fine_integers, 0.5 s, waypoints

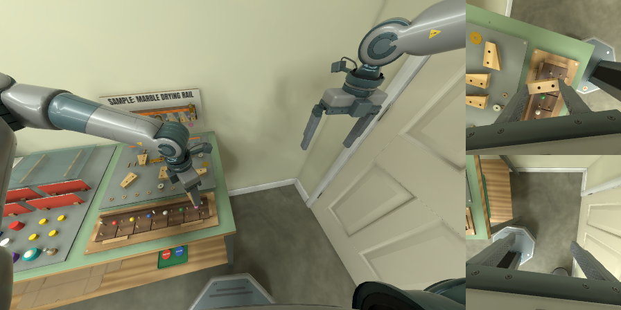R 474 -322 277, 0 0 -100, 0 -100 0, 128. L 436 119 95, 0 0 -100, -84 -54 0, 69. Base. Camera 136 -7 598, 70 -5 -72, -7 -100 0
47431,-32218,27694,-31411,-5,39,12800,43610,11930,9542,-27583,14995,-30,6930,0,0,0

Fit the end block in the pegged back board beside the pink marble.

47423,-32232,27694,-31410,-4,19,12800,41656,8993,8568,-23856,20488,4,5912,6,-20,-5
